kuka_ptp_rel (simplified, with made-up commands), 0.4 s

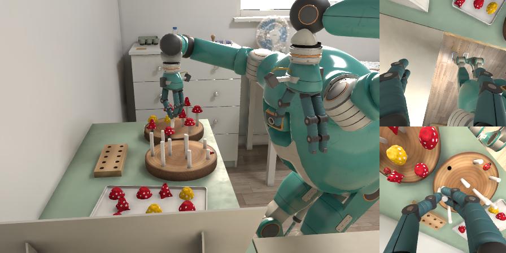R joints 115 73 -63 117 103 -97 -47, 456 -176 152, 2 0 -100, -49 87 -1, 0, tips 0 -9 146, 12 5 147, -12 10 147. L joints 75 134 -16 130 -42 92 -51, 296 325 262, 0 0 -100, 0 -100 0, 126, tips 0 75 145, 12 -74 147, -12 -74 147. Torso joints 345. Base. Camera 677 874 528, -24 -90 -37, -96 27 -1

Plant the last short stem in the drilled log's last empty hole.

R: PTP_REL {A1 -6.26, A2 1.99, A3 -1.22, A4 9.72, A5 -4.96, A6 5.40, A7 5.50}
L: PTP_REL {A1 0.12, A2 0.06, A3 -0.10, A4 0.06, A5 0.03, A6 -0.02, A7 -0.03}
